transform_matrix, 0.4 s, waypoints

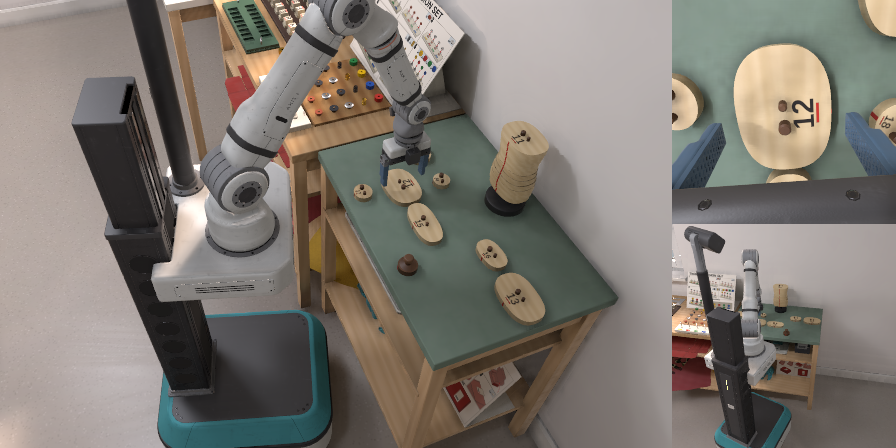R 460 207 53, 1 0 -100, 95 32 1, 98. Base. Camera 183 -897 1156, 6 65 -76, 100 -8 1
matrix: -0.319 0.948 0.006 0.460 0.948 0.319 -0.001 0.207 -0.002 0.005 -1.000 0.053; gripper: 0.098
base: 0.000 0.000 0.000

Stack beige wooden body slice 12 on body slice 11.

matrix: -0.319 0.948 0.005 0.460 0.948 0.319 -0.001 0.207 -0.002 0.005 -1.000 0.014
